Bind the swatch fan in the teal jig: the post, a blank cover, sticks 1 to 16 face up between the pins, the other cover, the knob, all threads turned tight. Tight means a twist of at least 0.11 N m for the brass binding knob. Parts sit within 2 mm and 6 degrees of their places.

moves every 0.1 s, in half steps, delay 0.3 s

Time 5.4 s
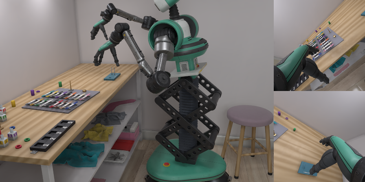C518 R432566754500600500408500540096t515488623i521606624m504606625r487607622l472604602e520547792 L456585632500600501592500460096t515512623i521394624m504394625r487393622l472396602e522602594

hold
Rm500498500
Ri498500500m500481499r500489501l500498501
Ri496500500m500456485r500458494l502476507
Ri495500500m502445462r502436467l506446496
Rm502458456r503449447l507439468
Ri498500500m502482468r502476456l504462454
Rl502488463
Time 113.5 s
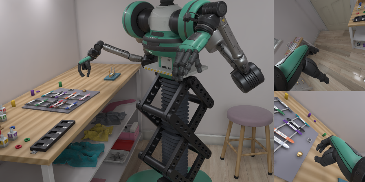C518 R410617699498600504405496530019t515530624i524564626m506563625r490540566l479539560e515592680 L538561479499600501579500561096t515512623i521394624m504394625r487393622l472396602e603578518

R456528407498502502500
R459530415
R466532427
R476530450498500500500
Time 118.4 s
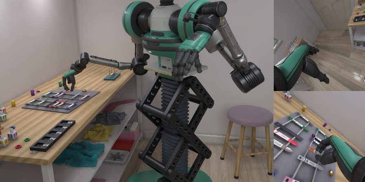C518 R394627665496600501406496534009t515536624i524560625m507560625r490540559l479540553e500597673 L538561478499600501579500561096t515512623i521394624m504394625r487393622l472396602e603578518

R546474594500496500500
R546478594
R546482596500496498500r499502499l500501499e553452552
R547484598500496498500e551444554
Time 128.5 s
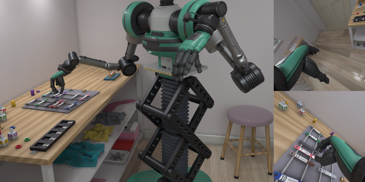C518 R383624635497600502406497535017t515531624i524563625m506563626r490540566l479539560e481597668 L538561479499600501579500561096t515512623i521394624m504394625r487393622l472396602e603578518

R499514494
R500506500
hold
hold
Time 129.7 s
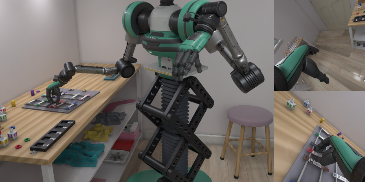C518 R380635628497600501406496535017t515531624i524563625m506562625r490540566l479539560e478598661 L538561479499600501579500561096t515512623i521394624m504394625r487393622l472396602e603578518

R500502500
Rt500503500i500498500m500497500
R500500500t500505500i500496500m500495500
Rt500505500i500495500m500495500
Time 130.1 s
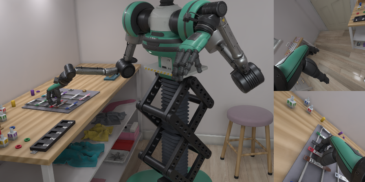C518 R380637628496600501406496535017t515531624i524563625m506562625r490540566l479539560e479598661 L538561479499600501579500561096t515512623i521394624m504394625r487393622l472396602e603578518

Rt500501500i500495500m500499500
Rt500505499i499499500m500498499
Rt501512496i499497498m500495497r500500498l500501498
Rt502518494i498494497m499492496r500500497l500500497
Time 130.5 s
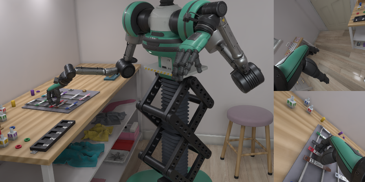C518 R380637628496600501406496535012t515533625i524560626m506559626r490540566l479539560e479598661 L538561479499600501579500561096t515512623i521394624m504394625r487393622l472396602e603578518

R500498500t502518493i499492497m499491496l501500497
R500488500r500500497l501500497
R500474502r500500497
R505456512t501516494l500500498
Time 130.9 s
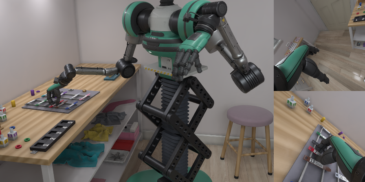C518 R380638628496600501406496535009t515535624i523560625m506559625r490540564l479539558e479598661 L538561479499600501579500561096t515512623i521394624m504394625r487393622l472396602e603578518

R512440525r500500497l500500498
R522440550
R532450573r500501497l500501498e531492556
R540460591500498500500
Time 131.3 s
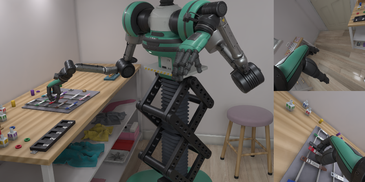C518 R381631629496600501406496535009t515535624i524560625m506559625r490540561l479539555e479598662 L538561478499600501579500561096t515512623i521394624m504394625r487393622l472396602e603578518

R542466595
R544472597500498498500r500501499l500501498
R544478597500496498500
R545482599
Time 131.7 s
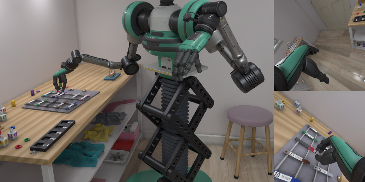C518 R388620645496600501406496534009t515535624i524560625m506559625r490541558l479540553e485596672 L538561479499600501579500561096t515512623i521394624m504394625r487393622l472396602e603578518

R545486599502498500500t501516495r499501499l500501499
R545490601502498500500
R545494601e565472533
R545496599500498500500
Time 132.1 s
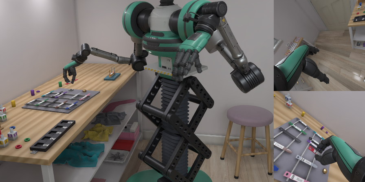C518 R397616666496600501405496532009t515535624i524560625m506559625r490541557l478541551e498593683 L538561479499600501579500561096t515512623i521394624m504394625r487393622l472396602e603578518

R545498599500496500500
R545500601
R545500601500498498500
R545500601500498498500
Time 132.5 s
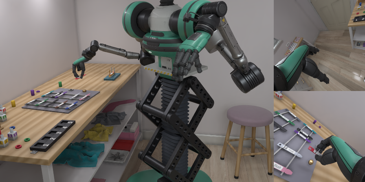C518 R407614688496600501405496530009t515535624i524559625m506558625r490542556l478542550e512588689 L538561479499600501579500561096t515512623i521394624m504394625r487393622l472396602e603578518

R545500601502496500500
R545500601
R547500600500498500500
R547500598500498500500
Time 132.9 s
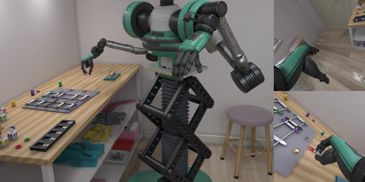C518 R417614709497600501404497528009t515535624i524559625m506558625r490542556l478542550e523581693 L538561479499600501579500561096t515512623i521394624m504394625r487393622l472396602e603578518

R545500599500498500500
R545500601500498500500
R545500601502498500500
R545500601502498500500
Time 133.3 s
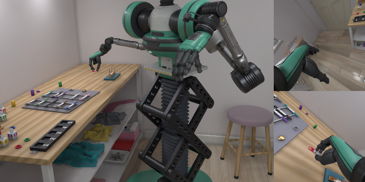C518 R426614730497600501403496526009t515535624i524559625m506558625r490542556l478542550e529575695 L538561479499600501579500561096t515512623i521394624m504394625r487393622l472396602e603578518

R545500599e477502512
R544502597500498500500e471506511
R544508591
R535510577
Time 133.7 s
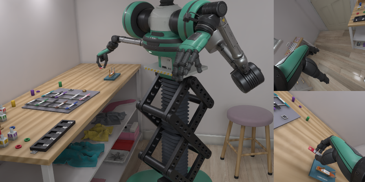C518 R436614752497600501403496524009t515535624i524559625m506558625r490542556l478542550e530570699 L538561479499600501579500561096t515512623i521394624m504394625r487393622l472396602e603578518

R527512560
R517510537
R510506519
R503502508
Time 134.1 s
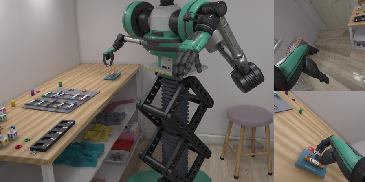C518 R444616770496600500403496523009t515535624i524559625m506558625r490542556l478542550e524570703 L538561479499600501579500561096t515512623i521394624m504394625r487393622l472396602e603578518

R500500504
R500500502
hold
hold
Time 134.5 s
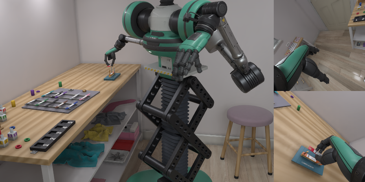C518 R446617774496600501403496523009t515535624i524559625m506558625r490542556l478542550e522569704 L538561479499600501579500561096t515512623i521394624m504394625r487393622l472396602e603578518

R502502500500498500500
R504504498500494500500
R506504497500494500500t500517494i498492497r500501500
R506506497500496500500
R504512498
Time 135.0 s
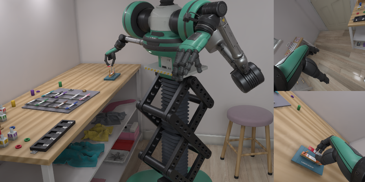C518 R446618774496600501403496522009t515535624i524559625m506558625r490542556l478542550e522569704 L538561479499600501579500561096t515512623i521394624m504394625r487393622l472396602e603578518

R500516500500498500500
R498516500
R498514500
R500510500
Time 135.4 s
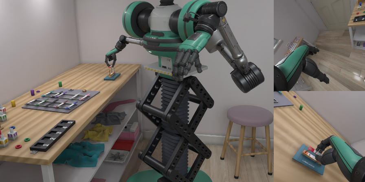C518 R447620774496600501402496520009t514535624i523559625m506559625r490543556l478542550e522569704 L538561479499600501579500561096t515512623i521394624m504394625r487393622l472396602e603578518

R500508500
R500506500
R500506500
hold
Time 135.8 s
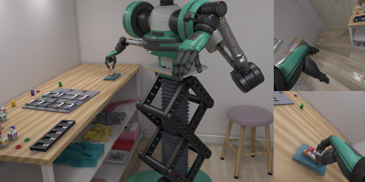C518 R447622774496600501402496519009t514535624i523559625m506559625r490543556l478542550e521570704 L538561479499600501579500561096t515512623i521394624m504394625r487393622l472396602e603578518

hold
hold
R500502500
R500504500
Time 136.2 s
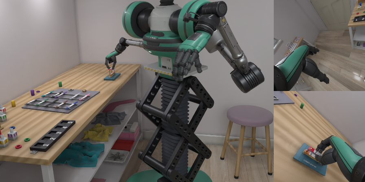C518 R447624774496600501402496519009t514535624i523559625m506559626r490543556l478542550e520571704 L538561479499600501579500561096t515512623i521394624m504394625r487393622l472396602e603578518

R500506500
R500504500
R500504500
R498504500
R498504500
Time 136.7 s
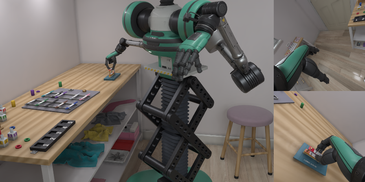C518 R447625774496600501402496519009t514535624i523559625m506559626r490543556l478542550e520571704 L538561479499600501579500561096t515512623i521394624m504394625r487393622l472396602e603578518

R500504500
hold
hold
hold
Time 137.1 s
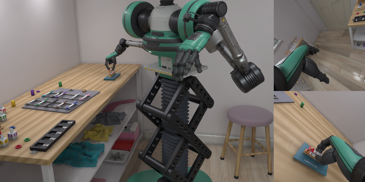C518 R447626774496600501402496519009t514535624i523559625m506559626r490543556l478542550e519571704 L538561479499600501579500561096t515512623i521394624m504394625r487393622l472396602e603578518

R500506500
R500514500
R500524500502500500500
R500528500
R500524500502500500500
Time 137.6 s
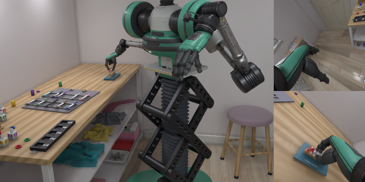C518 R447627774496600501402496519009t514535624i523559625m506559626r490543556l478542550e519571703 L538561479499600501579500561096t515512623i521394624m504394625r487393622l472396602e603578518

R500518500t501512496i499494498m500493497
Rt500504499i500498499m500497499
Rt500499500i500501500m500501500
Rt500499500i500501500m500502500
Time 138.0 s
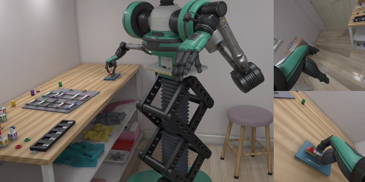C518 R447632774496600502402496519009t514535624i523559625m506559626r490543556l478542550e518573703 L538561479499600501579500561096t515512623i521394624m504394625r487393622l472396602e603578518

Rt500499500i500502500m500502500
Rt500498500i500502500m500502500
R500500500t500496500i500504500m500503500
Ri500503500m500504500r500500501l500500501
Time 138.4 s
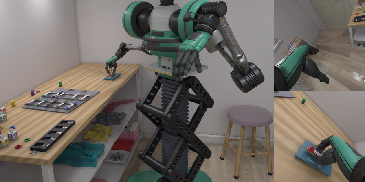C518 R447633774496600502402496519013t514533625i523561625m506560626r490543556l478542550e518573702 L538561479499600501579500561096t515512623i521394624m504394625r487393622l472396602e603578518

Ri500501500r500499502l500498504
R500484500r500498506l501497504
R500460500t501500500r500499504l501499503
R496442494l501498503
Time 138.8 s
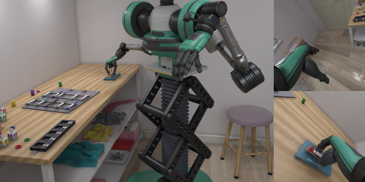C518 R447633774496600502402496519020t514529625i523564625m506564626r490543557l478542551e518573702 L538561479499600501579500561096t515512623i521394624m504394625r487393622l472396602e603578518

R487434487i500501501r500500502l501499503
R464444473
R438460457r500500502
R421478443500502500500r500500502l500500502
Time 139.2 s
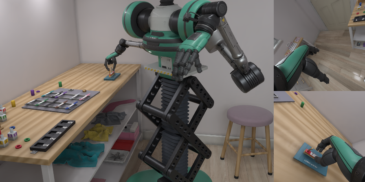C518 R446624773496600502402496519021t515529624i523564625m506565626r490541561l479539556e520572703 L538561479499600501579500561096t515512623i521394624m504394625r487393622l472396602e603578518

R414492435r500500502
R412498431498502500500r500500502
R412498431498502500500l500501501
R414498429500504500500r500499501
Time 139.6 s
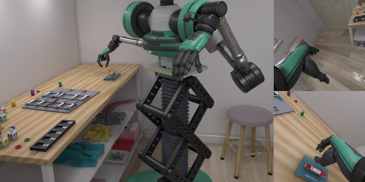C518 R433617764497600503402496520021t515529624i523565626m506565626r490541564l479538558e520571704 L538561479499600501579500561096t515512623i521394624m504394625r487393622l472396602e603578518

R416500429500504500500
R415500427
R417500425500504502500
R421498422
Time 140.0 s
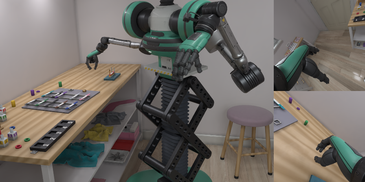C518 R414617749497600502403497522021t515529624i523565626m506565626r490541566l478539559e514573704 L538561479499600501579500561096t515512623i521394624m504394625r487393622l472396602e603578518

R423498422500504500500
R425498418498504500500
R428500414498504500500
R436500411500504500500
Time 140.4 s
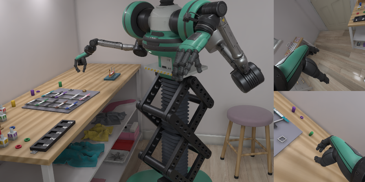C518 R397617732497600502403496525021t515529624i523565626m506565626r490540566l478539560e504576703 L538561479499600501579500561096t515512623i521394624m504394625r487393622l472396602e603578518

R446498406500504500500
R459498399500504502500
R477500396e477512484
R505500399498502500500e497514486
